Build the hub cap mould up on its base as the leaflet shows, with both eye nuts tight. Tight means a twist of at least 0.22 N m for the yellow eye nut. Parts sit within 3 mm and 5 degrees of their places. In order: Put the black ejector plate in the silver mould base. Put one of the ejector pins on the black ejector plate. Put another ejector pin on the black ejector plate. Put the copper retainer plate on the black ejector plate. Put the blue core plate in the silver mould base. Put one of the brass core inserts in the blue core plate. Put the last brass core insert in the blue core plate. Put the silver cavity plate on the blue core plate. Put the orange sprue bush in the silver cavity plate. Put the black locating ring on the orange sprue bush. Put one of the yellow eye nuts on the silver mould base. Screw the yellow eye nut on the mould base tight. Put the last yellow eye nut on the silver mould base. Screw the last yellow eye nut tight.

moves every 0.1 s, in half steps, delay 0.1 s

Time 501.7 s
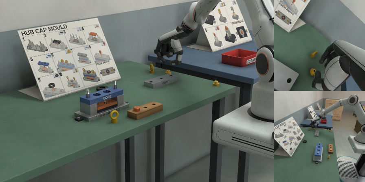C518 R536637767497600503426496567015t524541655i524593657m509562605r486557594l469555585e595525661

hold
hold
R502504497
R504512498
R507526498
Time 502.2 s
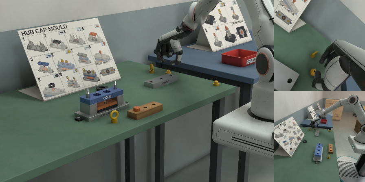C518 R536638767497600503426496567015t524541655i524593657m509562605r486557594l469555585e595525661

R507536498
R504538498
R501530498
R500518497t500500499
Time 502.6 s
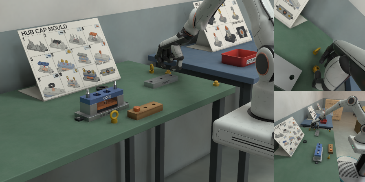C518 R537645767497600503426496567015t524541655i524593657m509562605r486557594l469555585e595527664

R500510497
hold
hold
R501498498
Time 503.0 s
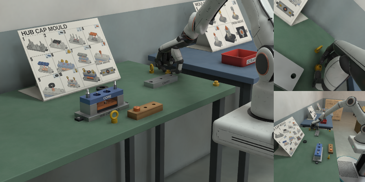C518 R537648767497600503426496567015t524541654i524593657m509562605r486557594l469555585e594528665

hold
Rt500502500i500497500
Rt500505500i500495500
hold
Ri501495500
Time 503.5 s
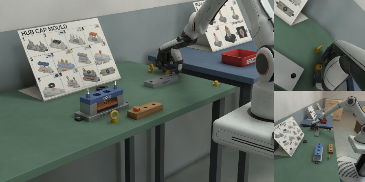C518 R537648767497600503426496567011t524544654i525590657m509562605r486557594l469555585e594528665

Rt500502500i501495500
Ri501495500
Rt500499499i500498499r500500499l501500499
Rt501502498i500497498m500500497r500500496l501501497
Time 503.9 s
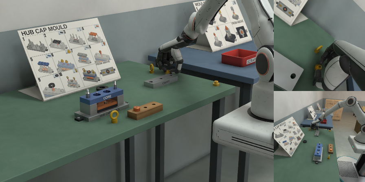C518 R537648767497600503426496567008t524545655i525586657m509562605r486557594l469555585e595528665

Ri500498498m500500495l501501496
R501494498t501506498i501495498r500500496l501501496
R501490498m500500495r500500496l501501496
R501484498t500504499i500496499m500500496r500500496
